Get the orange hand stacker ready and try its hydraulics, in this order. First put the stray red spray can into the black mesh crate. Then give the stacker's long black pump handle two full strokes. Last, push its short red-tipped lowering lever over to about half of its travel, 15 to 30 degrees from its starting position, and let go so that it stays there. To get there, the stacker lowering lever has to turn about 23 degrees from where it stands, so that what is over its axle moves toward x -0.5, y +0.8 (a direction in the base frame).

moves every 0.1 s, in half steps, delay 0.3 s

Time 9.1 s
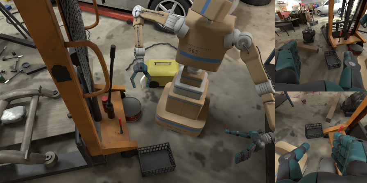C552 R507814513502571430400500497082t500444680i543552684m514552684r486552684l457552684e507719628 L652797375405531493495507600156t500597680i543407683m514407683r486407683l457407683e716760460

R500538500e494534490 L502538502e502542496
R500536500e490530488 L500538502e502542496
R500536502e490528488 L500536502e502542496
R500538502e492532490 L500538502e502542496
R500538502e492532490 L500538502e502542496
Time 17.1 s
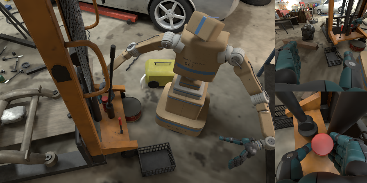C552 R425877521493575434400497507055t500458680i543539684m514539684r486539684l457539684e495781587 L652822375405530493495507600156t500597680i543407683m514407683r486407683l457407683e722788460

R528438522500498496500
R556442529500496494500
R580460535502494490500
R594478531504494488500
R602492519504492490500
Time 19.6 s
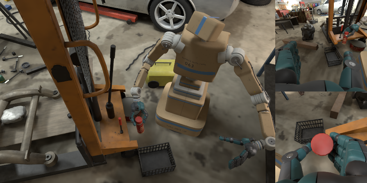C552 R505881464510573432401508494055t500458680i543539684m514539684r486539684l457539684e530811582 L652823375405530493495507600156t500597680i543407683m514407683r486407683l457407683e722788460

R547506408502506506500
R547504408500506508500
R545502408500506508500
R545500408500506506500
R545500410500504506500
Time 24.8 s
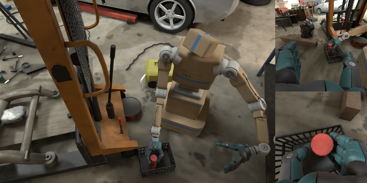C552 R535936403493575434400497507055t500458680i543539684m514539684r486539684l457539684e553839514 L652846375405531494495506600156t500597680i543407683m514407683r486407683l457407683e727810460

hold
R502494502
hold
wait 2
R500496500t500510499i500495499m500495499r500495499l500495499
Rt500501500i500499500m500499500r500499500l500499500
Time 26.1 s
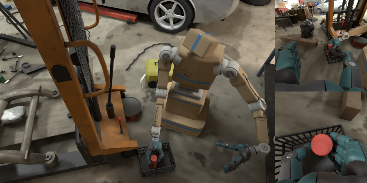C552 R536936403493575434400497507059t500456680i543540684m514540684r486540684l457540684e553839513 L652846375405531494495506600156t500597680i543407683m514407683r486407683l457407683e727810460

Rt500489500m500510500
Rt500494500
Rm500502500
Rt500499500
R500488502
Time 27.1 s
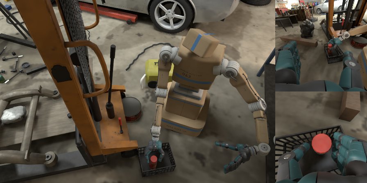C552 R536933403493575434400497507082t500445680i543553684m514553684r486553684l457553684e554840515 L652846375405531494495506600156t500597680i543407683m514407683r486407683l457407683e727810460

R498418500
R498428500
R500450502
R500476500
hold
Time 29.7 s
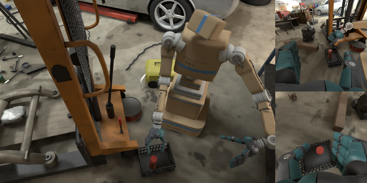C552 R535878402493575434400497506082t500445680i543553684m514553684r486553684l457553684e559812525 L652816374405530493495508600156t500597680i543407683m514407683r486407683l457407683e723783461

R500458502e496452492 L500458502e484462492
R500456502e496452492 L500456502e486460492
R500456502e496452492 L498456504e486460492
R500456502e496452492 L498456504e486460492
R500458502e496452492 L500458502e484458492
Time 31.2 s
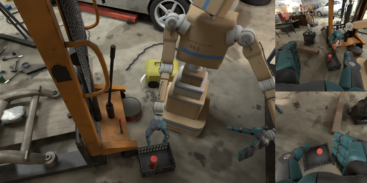C552 R536846403493575434400497506082t500445680i543553684m514553684r486553684l457553684e559776525 L652783374405530493495508600156t500597680i543407683m514407683r486407683l457407683e718750461

R498474502e492458486 L498474502500500500500e482466488
R498482504e494474488 L500482504e486478490
R500490504
hold
hold
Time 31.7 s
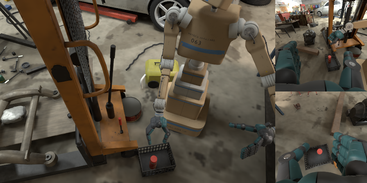C552 R536837403493575434400497506082t500445680i543553684m514553684r486553684l457553684e558764524 L652774374405530493495507600156t500597680i543407683m514407683r486407683l457407683e716739461

hold
hold
hold
R500492502 L498490504
R500484502e494482488 L498484504e490486490
R500474502e494470488 L500474502e488474490
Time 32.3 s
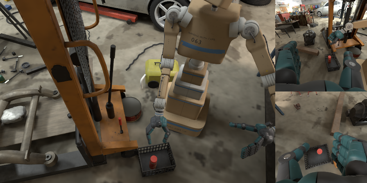C552 R536836403493575434400497507082t500445680i543553684m514553684r486553684l457553684e558763525 L652773374405530493495507600156t500597680i543407683m514407683r486407683l457407683e716739461

R498466500e494462488 L500464502e488466488
R498462502e494458488 L498460504e488462490
R500452502e496454490 L498452504e488456490
R500446502e496452492 L498446504e492454492
R500446502e496454492 L500446504e492454492
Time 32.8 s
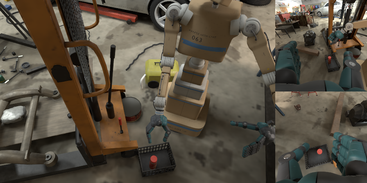C552 R536831403493575434400497507082t500445680i543553684m514553684r486553684l457553684e558759525 L652768374405530493495507600156t500597680i543407683m514407683r486407683l457407683e716734461

R500452502e496454490 L500452504e490456490
R500458502e496452488 L500456502e488456490
R500458502e494452488 L498456502e486456490
R498454502e494452490 L498454504e488456490
R498454504e496452490 L498452504e490456490
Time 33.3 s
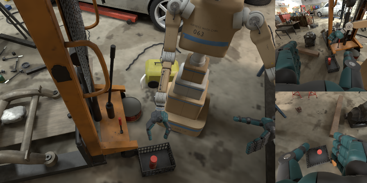C552 R536818403493575434400497507082t500445680i543553684m514553684r486553684l457553684e559748525 L652755374405530493495507600156t500597680i543407683m514407683r486407683l457407683e716723461

R500456504e496452490 L498454504e488456490
R500456502e496452488 L498454504e488454490
R500458502e494452488 L500456504e488454488
R500454502e496452490 L500454504e488454490
R500456504e496452490 L498454504e488454488
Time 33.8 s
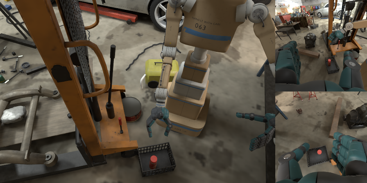C552 R536807403493575434400497507082t500445680i543553684m514553684r486553684l457553684e559736525 L652744374405530493495507600156t500597680i543407683m514407683r486407683l457407683e716711461

R500454504e496452488 L498454504e488454488
R500452504e494452488 L500452504e490454488
R500454502e494452488 L500454502e488454488
R500456502e494452488 L500454504e488454488
R500454502e494452488 L498454504e488454490
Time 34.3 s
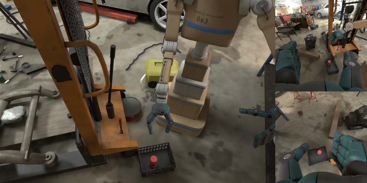C552 R536795403493575434400497507082t500445680i543553684m514553684r486553684l457553684e559724525 L652733374405530493495507600156t500597680i543407683m514407683r486407683l457407683e716700461

R498452502e494452488 L498452504e490454490
R500456504e494452488 L498454504e488454488
R500458504e494452488 L500456504e488454488
R500456504e494452488 L500454504e488454488
R498454502e494452488 L498454504e488454488
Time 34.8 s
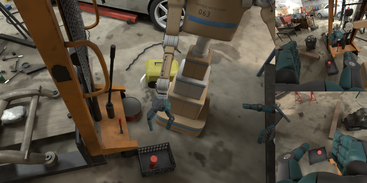C552 R536783403493575434400497507082t500445680i543553684m514553684r486553684l457553684e559713525 L652721374405530493495507600156t500597680i543407683m514407683r486407683l457407683e716688461

R498454502e494452488 L498454504e488454488
R500454504e494452488 L498452504e488454488
R500454504e494452488 L498452504e488454488
R500458502e494450486 L500458504e486454488
R500466502e492450482 L500466504e484456486
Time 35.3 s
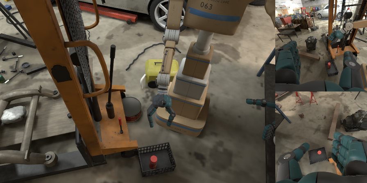C552 R536772403493575434400497507082t500445680i543553684m514553684r486553684l457553684e559701525 L652710374405530493495507600156t500597680i543407683m514407683r486407683l457407683e715677461

R498474502e492460484 L498474504e484464486
R498482504e494476486 L498482504e486478488
L498490506
hold
hold
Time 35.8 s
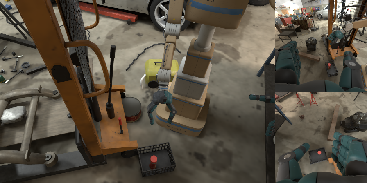C552 R536764403493575434400497507082t500445680i543553684m514553684r486553684l457553684e558690524 L652701374405530493495507600156t500597680i543407683m514407683r486407683l457407683e715666461

hold
hold
R484484518496502500500t500496500i500503500m500503500r500503500l500503500
R468470534494502500500t500493500i500506500m500506500r500506500l500506500
R458454546492502502500t500494500
R454438546490504502500
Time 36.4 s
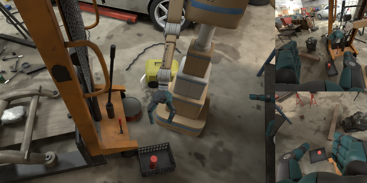C552 R536764403493575434400497507082t500445680i543553684m514553684r486553684l457553684e558689524 L652701374405530493495507600156t500597680i543407683m514407683r486407683l457407683e715665461

R452426548490504504500
R452416546490502508500
R450414548492500510500 L498496502
R448416548494500512500
R446420552494502512500
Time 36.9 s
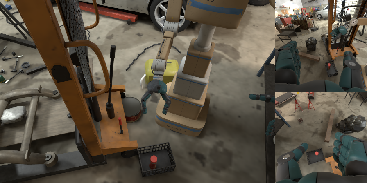C552 R526751413490570429401496510093t500439680i543558684m514558684r486558684l457558684e557695539 L652701375405530493495507600156t500597680i543407683m514407683r486407683l457407683e715665461

R444424555494502514500
R443426559494502516500
R441430561494502516500
R441436565494502518500
R439440567494500518500
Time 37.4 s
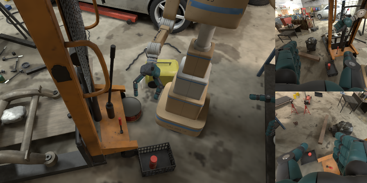C552 R512729427482564425402485511094t500439680i543558684m514558684r486558684l457558684e552697554 L652701374405530494495507600156t500597680i543407683m514407683r486407683l457407683e714665461

R437442571492498520500
R439446575490496522500
R443452581490492522500
R447458584490488520500
R451464590488484518500
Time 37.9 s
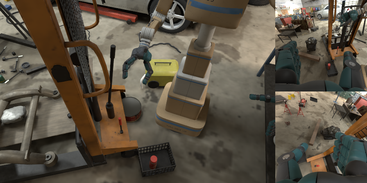C552 R496712444472556422405470512094t500439680i543558684m514558684r486558684l457558684e538694573 L652701374405530494495507600156t500597680i543407683m514407683r486407683l457407683e714665461

R457470594488480516500
R467474594490478510500
R473478586492480504500
R481484560494486502500
R490490534494492500500
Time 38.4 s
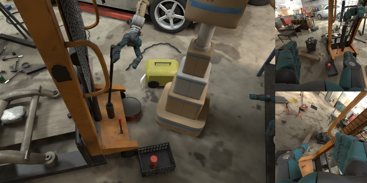C552 R482702466474543414411455504094t500439680i543558684m514558684r486558684l457558684e515671605 L652701375405530494495507600156t500597680i543407683m514407683r486407683l457407683e714665461

R494492520496496500500
R496490520498498500500
R496490522498498500500
R496490524498496500500
R498490524498496498500
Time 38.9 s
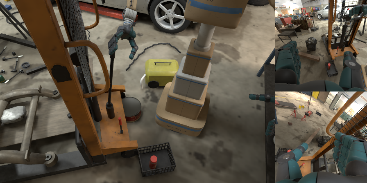C552 R478699480484539409411454496094t500439680i543558684m514558684r486558684l457558684e504647618 L652701375405530493495507600156t500597680i543407683m514407683r486407683l457407683e714665460

R498490522498496498500
R492486528496496500500
R480478550494494498500e474418506 Le494498494
R473470574492490494500e462380500
R461466588492490490500e462370488
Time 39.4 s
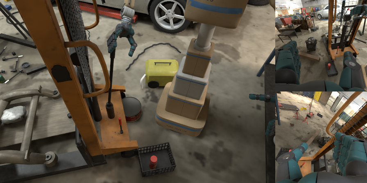C552 R476698485488537408411455494094t500439680i543558684m514558684r486558684l457558684e501639620 L652701375405530493495507600156t500597680i543407683m514407683r486407683l457407683e714665460

R461470588492490488500e476394484
R459490588498492488500e488440488
R461512586504496488500
R471536568510500488500
R478554546514502488500
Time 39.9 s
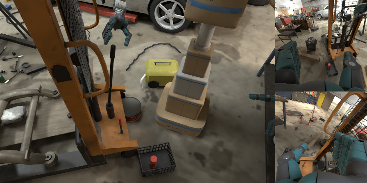C552 R468691503497532405409460489094t500439680i543558684m514558684r486558684l457558684e494611619 L652701375405530493495507600156t500597680i543407683m514407683r486407683l457407683e714665460

R484550520516500488500
R486536502516496490500
R490518492516494490500
R496502490516492490500
R502492494514490492500
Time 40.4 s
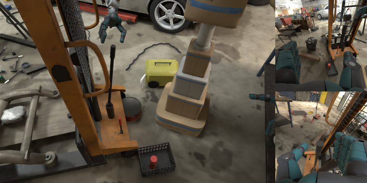C552 R460701518502539408406471485094t500439680i543558684m514558684r486558684l457558684e497616622 L652701375405530493495507600156t500597680i543407683m514407683r486407683l457407683e714665460

R504488498510490492500
R504490504506494496500
R504492504
R504494502
hold
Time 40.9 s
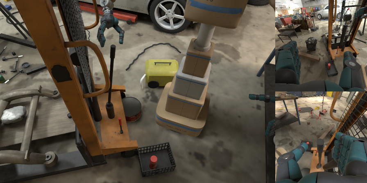C552 R458704516515550415405484474094t500439680i543558684m514558684r486558684l457558684e494618618 L651701374405530493495507600156t500597680i543407683m514407683r486407683l457407683e714665460

R504498500t500504500i500497500m500497500r500497500l500497500
R504510496t500509500i500491500m500491500r500491500l500491500
R502526490t500512500i500488500m500488500r500488500l500488500
R502536488t500512500i500488500m500488500r500488500l500488500
R502542486t500512500i500488500m500488500r500488500l500488500
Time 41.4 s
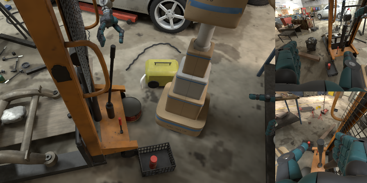C552 R458704516516551416405484473094t500439680i543558684m514558684r486558684l457558684e493617617 L652701375405530493495507600156t500597680i543407683m514407683r486407683l457407683e714665460

R502542484t500512500i500488500m500488500r500488500l500488500
R502540484t500512500i500488500m500488500r500488500l500488500
R504532488t500512500i500487500m500487500r500487500l500487500
R504524492t500512500i500487500m500487500r500487500l500487500
R504510498t500512500i500487500m500487500r500487500l500487500
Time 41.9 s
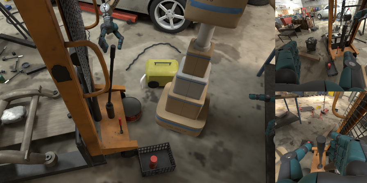C552 R458715512516550415405485473062t500453680i543541684m514541684r486541684l457541684e498636617 L652701375405530493495507600156t500597680i543407683m514407683r486407683l457407683e714665460

R502500502t500512500i500494500m500494500r500494500l500494500
Rt500511500i500494500m500500499r500500499l500494500
R506496502t500501499i500498499m500498499r500498499l500498499
Rt500507497i500495498m500494498r500494498l500495498
Rt500514494i500491497m500491497r500491497l500491497
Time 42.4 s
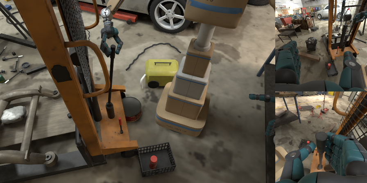C552 R458721510515551415405484473031t500468681i543525684m514525684r486525684l457525684e500644614 L652701375405530493495507600156t500597680i543407683m514407683r486407683l457407683e714665460

Rt500517493i500490497m500490497r500490497l500490497
Rt500518493i500489497m500489497r500489497l500489497
hold
Rt500517494
hold
hold
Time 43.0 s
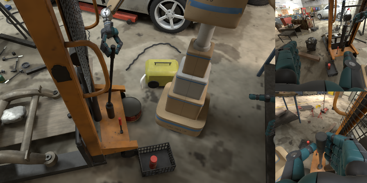C552 R458721510515551415405484473026t500472679i543524683m514524684r486524684l457524683e500644614 L652701375405530493495507600156t500597680i543407683m514407683r486407683l457407683e714665460

R526498510498500504500
R548502514498500508500
R574508519496498510500
R590512523494498514500
R602518525494498516500
R606524525494498516500
R608528525494498518500
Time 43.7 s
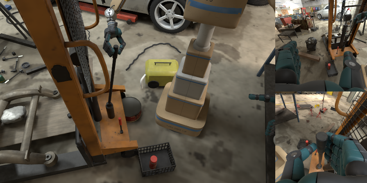C552 R464722511511551415406479475026t500472679i543524684m514524684r486524684l457524684e503642620 L651701374405530493495507600156t500597680i543407683m514407683r486407683l457407683e714665461

R606532525494496518500
R604536525494496518500
R602538525494498516500
R600542525494498516500
R598546523494496518500
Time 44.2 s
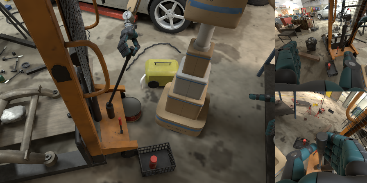C552 R487729516503548412410463477026t500472679i543524684m514524684r486524684l457524684e521649632 L652701375405530493495507600156t500597680i543407683m514407683r486407683l457407683e714665461

R598550523494496518500
R596554523494496518500
R592558523494496516500
R590562521494496516500
R586564521496496516500
